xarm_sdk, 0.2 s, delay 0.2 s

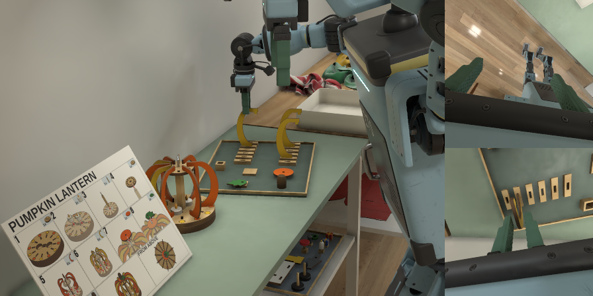R 355 -692 145, -1 0 -100, 19 98 -1, 20. L 323 288 531, 0 0 -100, 0 -100 0, 110. Base. Camera 407 1362 812, 1 -93 -36, -100 0 -5
right.set_servo_cartesian([355.3, -692.1, 145.3, -179.7, -0.6, 168.8])
right.set_gripper_position(151)
left.set_servo_cartesian([322.6, 287.6, 530.7, -179.9, -0.1, -0.1])
left.set_gripper_position(850)
base.move(0.0, 0.0, 0.0)

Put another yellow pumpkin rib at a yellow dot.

right.set_servo_cartesian([355.3, -692.2, 139.8, -179.7, -0.5, 168.8])
left.set_servo_cartesian([322.5, 287.8, 530.7, -179.9, -0.2, -0.1])
base.move(-0.1, -0.1, 0.0)
